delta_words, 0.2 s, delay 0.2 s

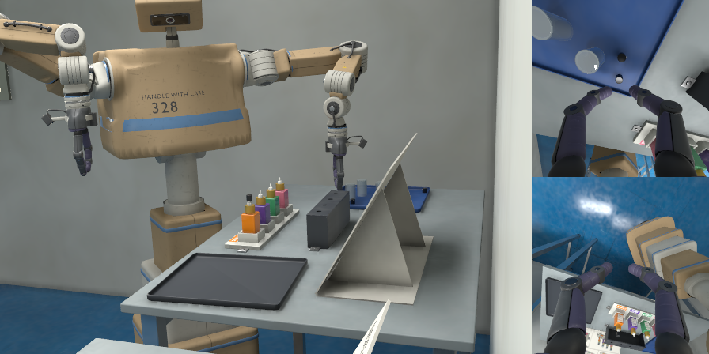R -456 285 1505, 0 100 0, -3 0 100, 23, tips 0 -20 146, 0 20 146. L 198 441 1855, -1 100 0, 3 0 -100, 25, tips 0 21 146, 0 -20 147. Base. Camera 1357, -1 21 98, 100 5 0

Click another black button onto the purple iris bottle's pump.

R near 1 tipaway 0 close 1i500500500 L right 5 down 5 away 6 cw 1 open 1t500500500i500500500 B500500500
